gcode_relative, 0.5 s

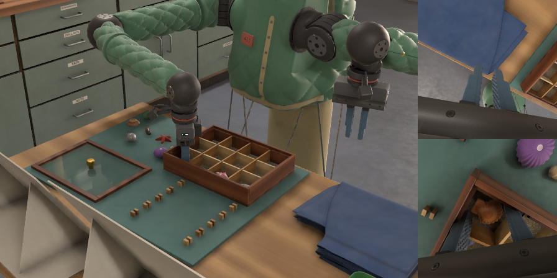R 721 258 38, -1 -1 -100, -63 -77 1, 48. L 582 680 231, 0 0 -100, 38 -92 0, 16. Base. Camera 1596 1264 822, -61 -63 -48, -72 69 0

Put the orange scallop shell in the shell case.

T1 G91 G1 X0.2 Y-0.1 Z-1.0 A0.1 B0.1 C0.0 S40.3
